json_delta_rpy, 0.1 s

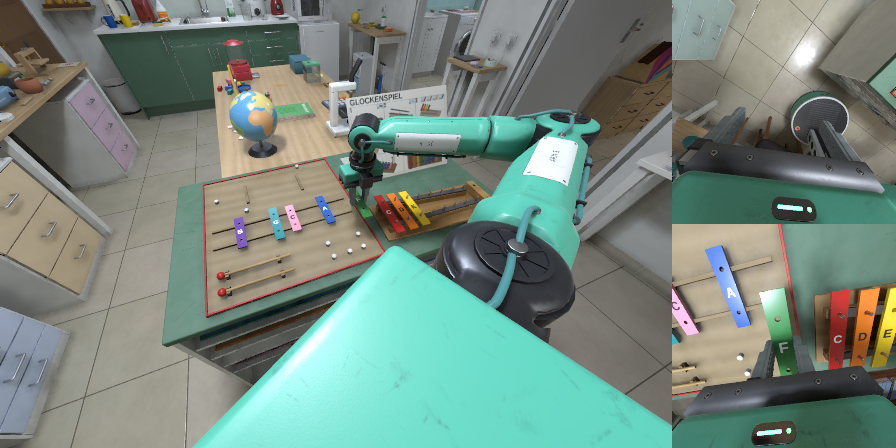R 416 -479 103, 0 0 -100, -45 -89 0, 27. L 442 446 320, 0 0 -100, 0 -100 0, 110. Base. Head -46 48. Camera 107 -57 574, 46 -48 -75, -72 -69 0

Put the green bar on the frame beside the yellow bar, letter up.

{"right": {"position": {"x": -14.6, "y": -19.7, "z": 0.6}, "rotation": {"roll": -0.3, "pitch": 0.0, "yaw": -0.3}, "grip": 0.00}}
